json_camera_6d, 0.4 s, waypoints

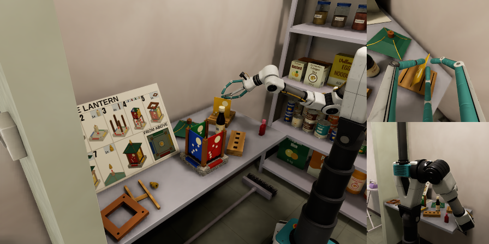R 238 -156 1530, -74 32 59, 44 -42 79, 17, tips 0 -15 200, 13 7 200, -13 7 200. Base. Camera 808, 1 -86 -50
{"arm": {"position": [0.238, -0.156, 1.530], "rotation": [-0.500, -0.849, -0.171, 0.442, -0.420, 0.793], "gripper": 0.017, "thumb": [0.000, -0.015, 0.200], "index": [0.013, 0.007, 0.200], "middle": [-0.013, 0.007, 0.200]}, "base": [0.000, 0.000, 0.000]}

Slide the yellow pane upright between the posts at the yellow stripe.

{"arm": {"position": [0.232, -0.132, 1.548], "rotation": [-0.505, -0.844, -0.181, 0.432, -0.429, 0.793], "gripper": 0.017, "thumb": [0.000, -0.015, 0.199], "index": [0.013, 0.008, 0.200], "middle": [-0.013, 0.008, 0.200]}, "base": [0.000, 0.000, 0.000]}
